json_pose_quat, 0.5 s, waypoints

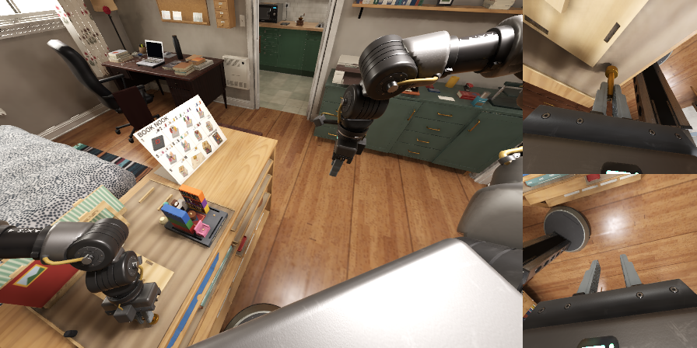R 420 -359 321, 0 0 -100, 76 -65 0, 37. L 263 271 76, -33 7 -94, -23 -97 0, 11. Base. Head -18 48. Camera 125 -24 719, 63 -21 -74, -31 -95 0
{"right": {"position": [0.420, -0.359, 0.321], "rotation": [0.001, 0.908, 0.420, 0.002], "gripper": 0.037}, "left": {"position": [0.263, 0.271, 0.076], "rotation": [0.018, -0.978, 0.113, 0.172], "gripper": 0.011}, "base": [0.000, 0.000, 0.000], "head": [-0.319, 0.839]}

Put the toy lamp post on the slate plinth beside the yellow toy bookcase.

{"left": {"position": [0.334, 0.212, 0.143], "rotation": [0.073, -0.894, 0.412, 0.157], "gripper": 0.000}, "head": [-0.318, 0.838]}
